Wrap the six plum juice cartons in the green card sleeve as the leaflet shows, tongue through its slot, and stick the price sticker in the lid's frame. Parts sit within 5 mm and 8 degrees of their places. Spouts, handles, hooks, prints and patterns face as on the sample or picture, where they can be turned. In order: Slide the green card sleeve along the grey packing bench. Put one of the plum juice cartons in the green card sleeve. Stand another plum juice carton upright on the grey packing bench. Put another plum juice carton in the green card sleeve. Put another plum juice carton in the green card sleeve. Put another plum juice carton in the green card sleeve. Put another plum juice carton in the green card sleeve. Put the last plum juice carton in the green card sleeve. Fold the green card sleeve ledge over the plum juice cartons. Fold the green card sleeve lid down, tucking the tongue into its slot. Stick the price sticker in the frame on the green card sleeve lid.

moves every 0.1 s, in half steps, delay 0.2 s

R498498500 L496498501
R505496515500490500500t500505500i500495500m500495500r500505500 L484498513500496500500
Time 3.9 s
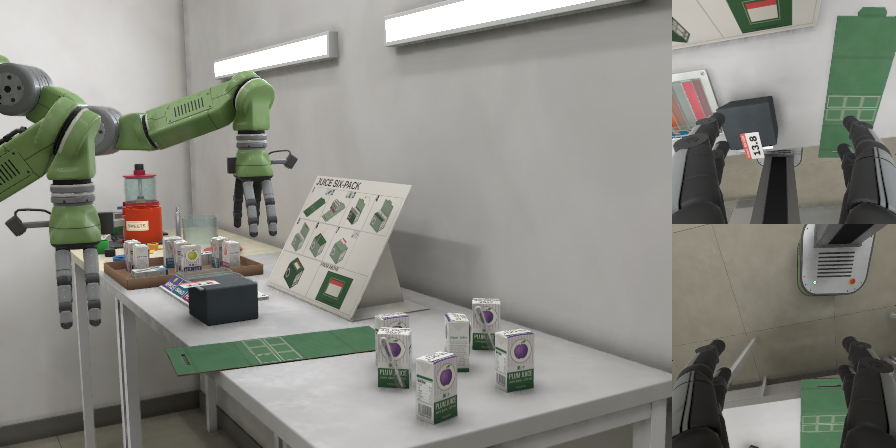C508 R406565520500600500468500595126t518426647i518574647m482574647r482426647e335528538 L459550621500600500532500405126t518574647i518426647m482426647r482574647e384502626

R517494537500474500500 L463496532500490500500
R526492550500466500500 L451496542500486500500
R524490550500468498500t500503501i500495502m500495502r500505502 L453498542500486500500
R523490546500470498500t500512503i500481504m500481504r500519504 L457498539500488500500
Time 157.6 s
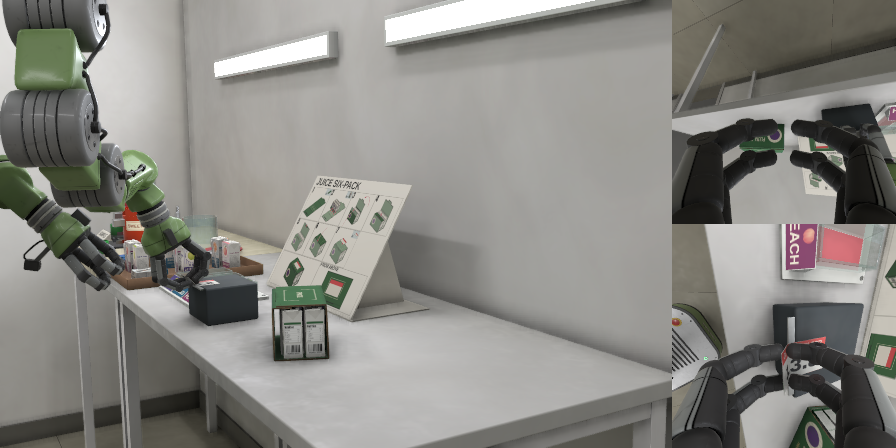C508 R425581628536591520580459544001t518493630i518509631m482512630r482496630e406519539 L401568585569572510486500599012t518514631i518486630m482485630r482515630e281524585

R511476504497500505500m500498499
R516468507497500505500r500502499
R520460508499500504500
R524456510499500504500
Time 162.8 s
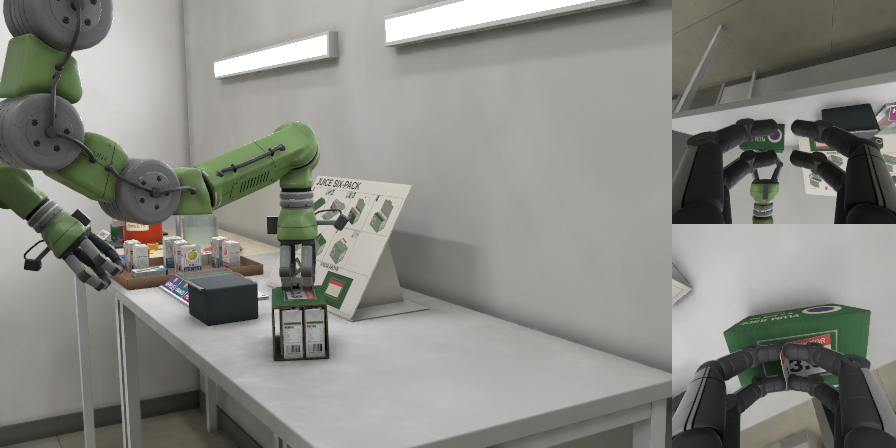C508 R482575582500600499495499400000t518492630i518507630m482510630r482496630e426525531 L401568584569572510486500599012t518514631i518486630m482485630r482515630e281525585

R502506500520500500500i500499500m500499500r500501500
R502508498525500501500t500499500i500501500m500501500r500499500e485514472
R501510496523500502500t500498500i500502500m500502500r500498500
R502510498515500501500t500497500i500503500m500503500r500497500
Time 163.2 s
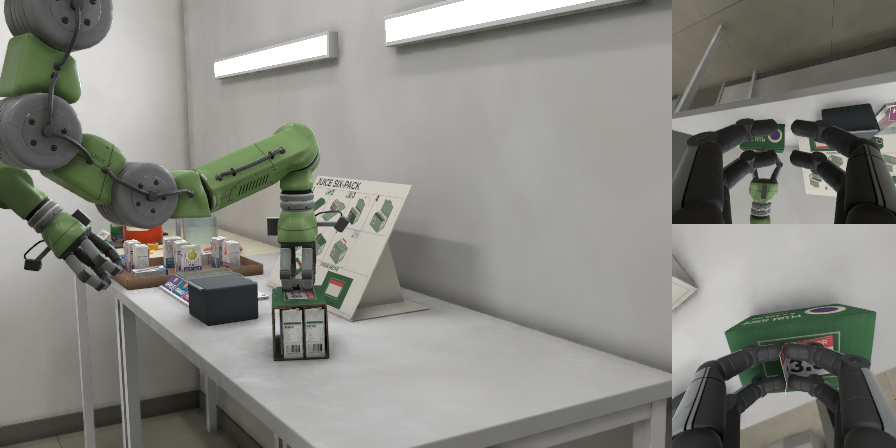C508 R482575582500600507495507400000t518492630i518507631m482511630r482496630e425526529 L401568584569572510486500599012t518514631i518486630m482485630r482515630e281525585

Rt500497501
Rt500497501i500502500m500501500r500497501
Rt500497501
Ri500502501r500497501
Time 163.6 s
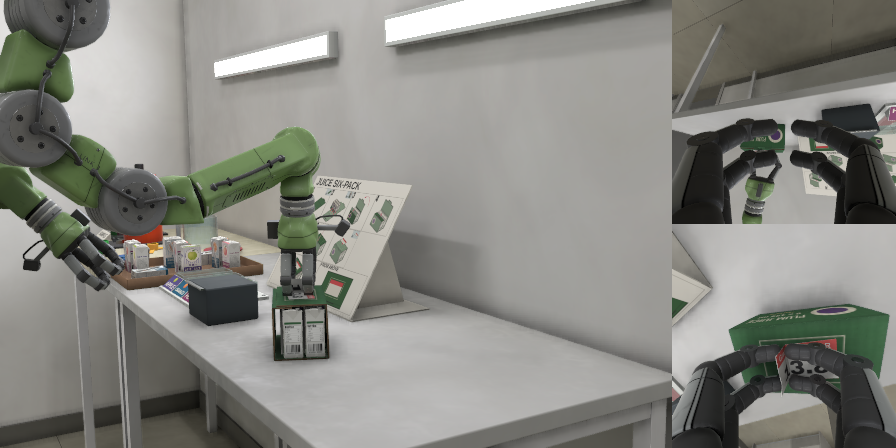C508 R482576583499598518495517402003t518490629i518509630m482513630r482494630e423528526 L400568584569572510486500599012t518514631i518486630m482485630r482515630e281524584

Rt500498501i500503501
Rt500498501i500504501m500502500r500496501
Rt500498502i500505502m500503501r500498501
R500504500t500496502i500507502m500505501r500497500
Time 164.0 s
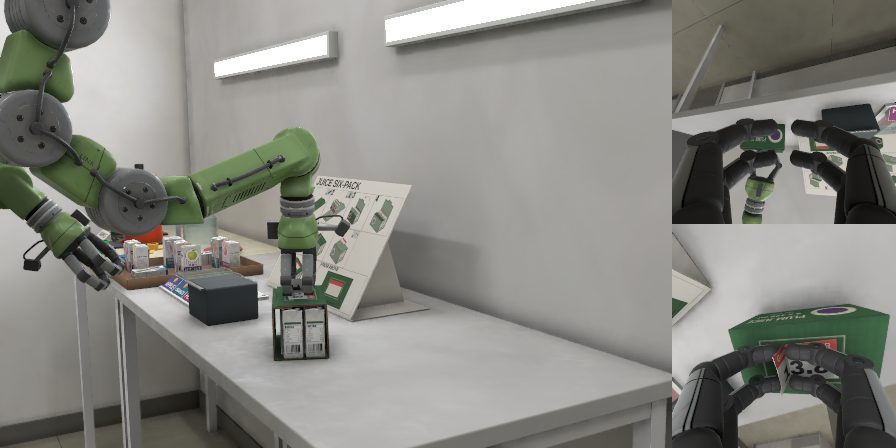C508 R482576583499598517495517402005t518488630i518509629m482512630r482493630e423528526 L401568584569572510486500599012t518514631i518486630m482485630r482515630e281524585

R500504502t500495502i500509502m500506502r500495500
R500504502t500498500i500509502
R500504502t500498499i500511502m500508502r500494500
R500504502
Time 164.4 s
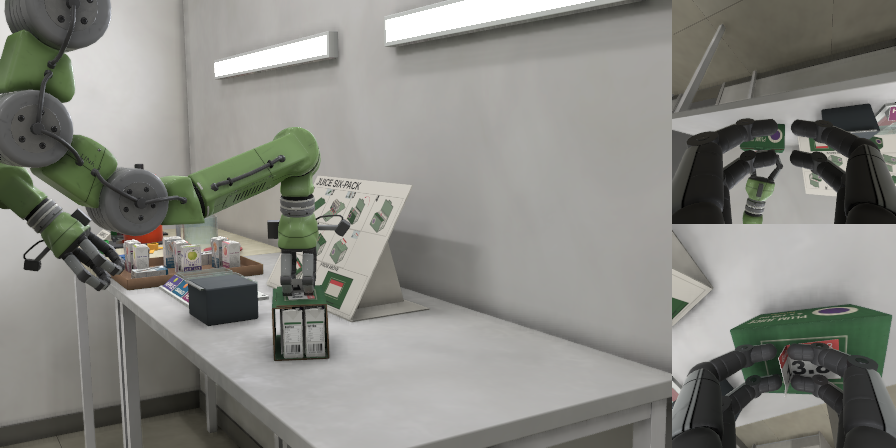C508 R482576583499598517495517402010t518485631i518511629m482515630r482490630e423528526 L401568584569572510486500599012t518514631i518486630m482485630r482515630e281524585

R500506502t500496499i500511502m500510501r500494500
R500506500t500498500m500508501r500497500
R500506500t500497500i500510502m500509501r500496500
Ri500508503m500507502
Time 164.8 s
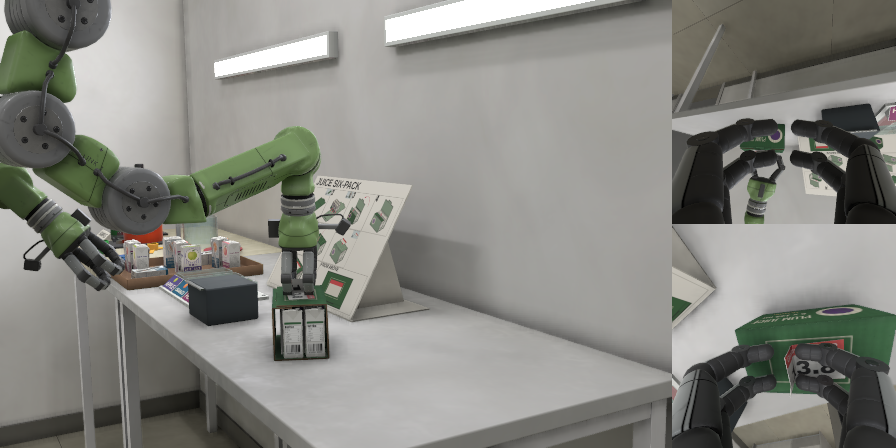C508 R483576584499598517495517402021t518482630i518519629m482520630r482483630e424528527 L401568584569572510486500599012t518514631i518486630m482485630r482515630e281524585

R500506498
hold
Ri500504503m500503502
hold
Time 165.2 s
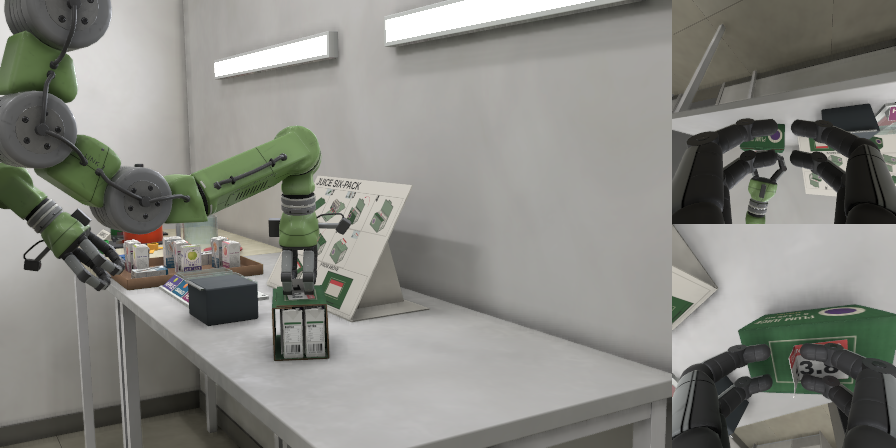C508 R483575585499599517495517402029t518479630i518524630m482526630r482479630e424528527 L401568584569572510486500599012t518514631i518486630m482485630r482515630e281524585

Rt500495500i500508503m500507502r500496500
R498504500498500500500t500492500i500512503m500511502r500492500
R499500504494500501500i500513503m500512502
R500498510492500500500i500512502m500510501
R499498518492500500500
R498498523492500500500i500505501
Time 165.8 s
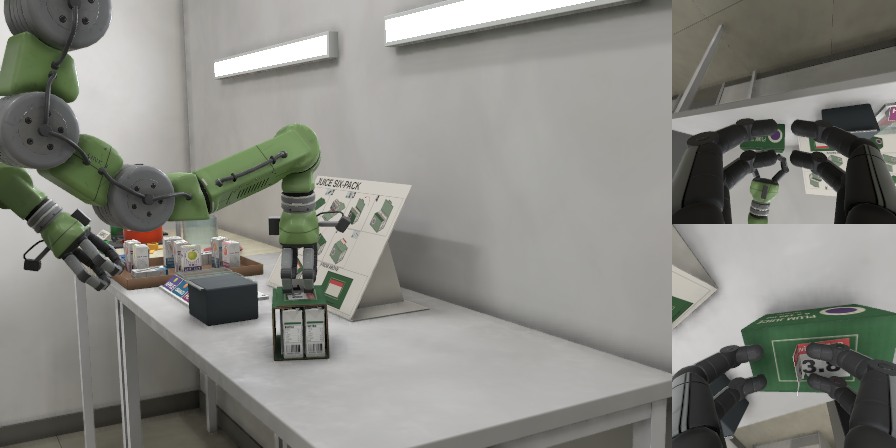C508 R483575586499599514495514401044t518472630i518532632m482534631r482472631e425527528 L401568584569572510486500599012t518514631i518486630m482485630r482515630e281524585

R496500521494500501500i500501500m500496499
R498498498494500501500i500496500m500492499
R499496472492500500500i500493499m500490499
R500496455491500498500i500493499m500492499
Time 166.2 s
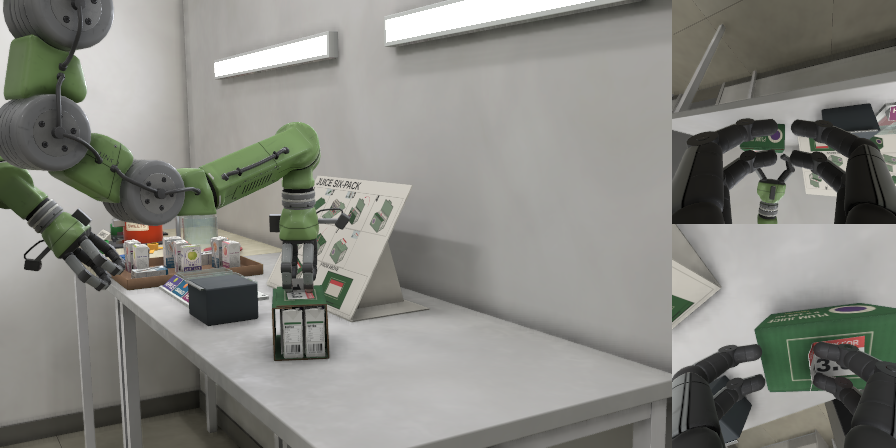C508 R482575590499600509495509401050t518471630i518537632m482538631r482471631e427525533 L401568584569572510486500599012t518514631i518486630m482485630r482515630e281524585

R499496451492500500500m500496500
R500498455492500500500i500497499m500499500
R499500464494500499500
R498508480
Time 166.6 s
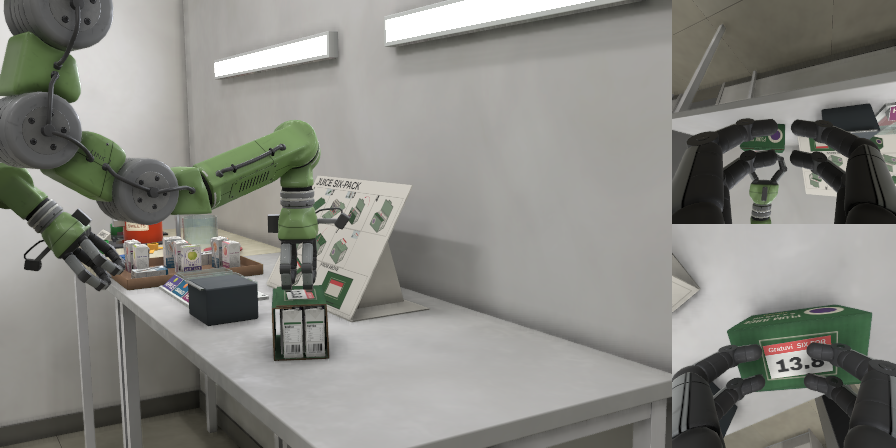C508 R482574582500600503495503400043t518471630i518531631m482529630r482471631e425525530 L401568584569572510486500599012t518514631i518486630m482485630r482515630e281524584

R498514492498500500500
R500514500
R500510500
hold
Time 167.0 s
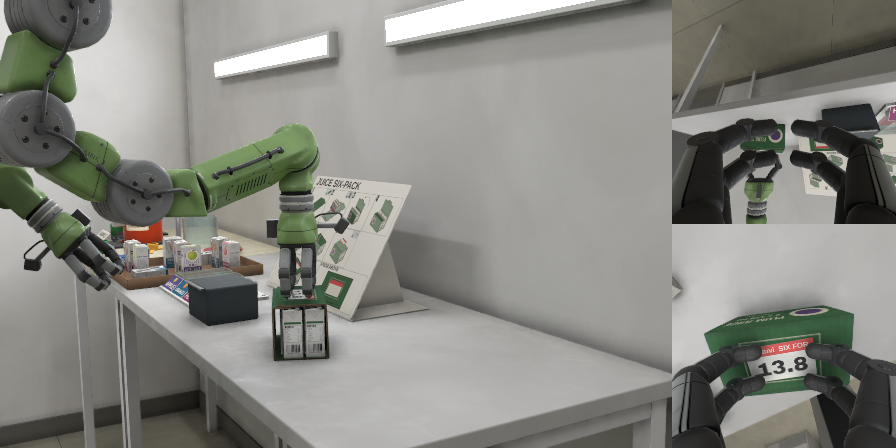C508 R482576577500600501495501400042t518471630i518529631m482529631r482471631e424525528 L401568584569572510486500599012t518514631i518486630m482485630r482515630e281524585

hold
Ri500500501
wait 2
R498496498m500501501r500500501
R498482498
R500460500
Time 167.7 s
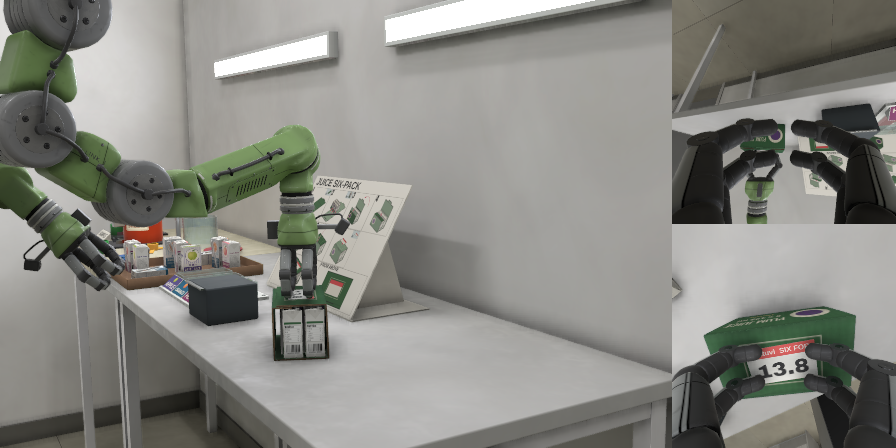C508 R483576578500600500495500400042t518471630i518529630m482529630r482471630e424525528 L401568584569572510486500599012t518514631i518486630m482485630r482515630e281524585

R500440500
R500426498
R498420498m500499500
R500430498
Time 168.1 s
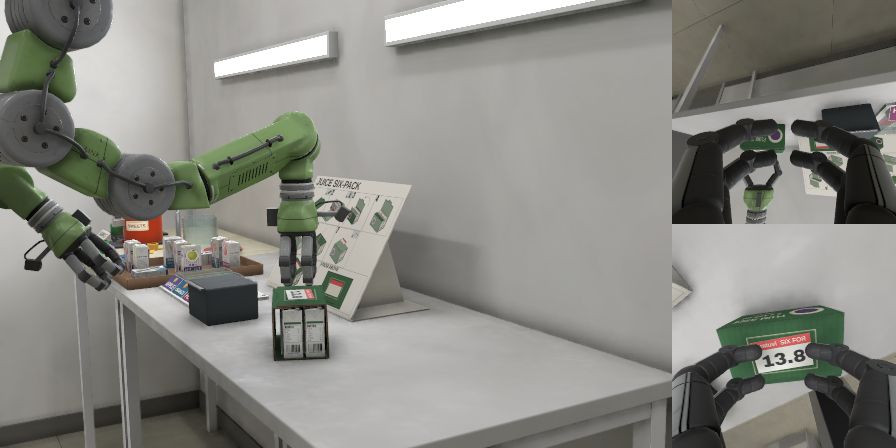C508 R483569578500600500495500400042t518471630i518529631m482529631r482471631e425522529 L401568584569572510486500599012t518514631i518486630m482485630r482515630e281524585

R500446498
R500472498
hold
R500500500
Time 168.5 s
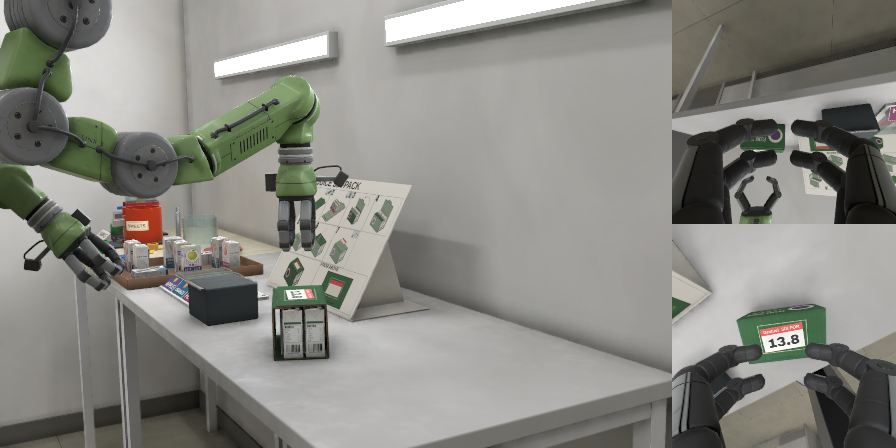C508 R483554577500600501495501400042t518471630i518529631m482529631r482471631e426514530 L401568584569572510486500599012t518514631i518486630m482485630r482515630e281524585

hold
hold
hold
hold
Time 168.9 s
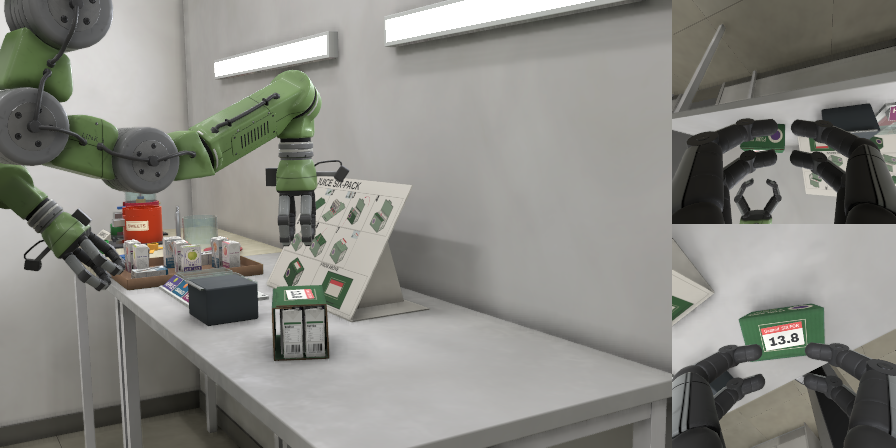C508 R483553578500600500495500400042t518471630i518529631m482529631r482471631e426513530 L401568584569572510486500599012t518514631i518486630m482485630r482515630e281524585

hold
hold
hold
hold
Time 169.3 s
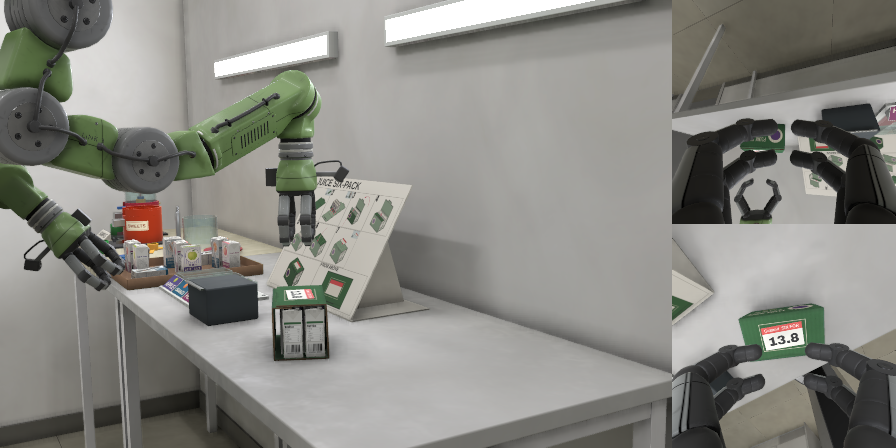C508 R483553578500600500495500400042t518471630i518529631m482529631r482471631e426513530 L401568584569572510486500599012t518514631i518486630m482485630r482515630e281524585

hold
hold
hold
hold
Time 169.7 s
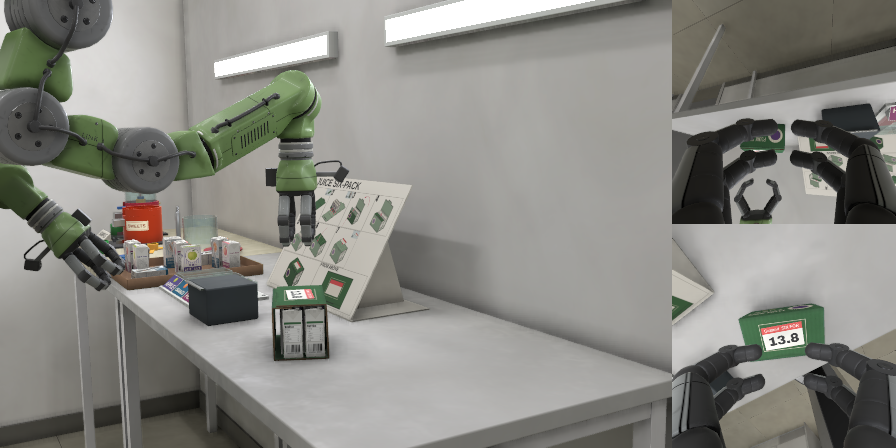C508 R483553578500600500495500400042t518471630i518529631m482529631r482471631e426513530 L401568584569572510486500599012t518514631i518486630m482485630r482515630e281524585

done
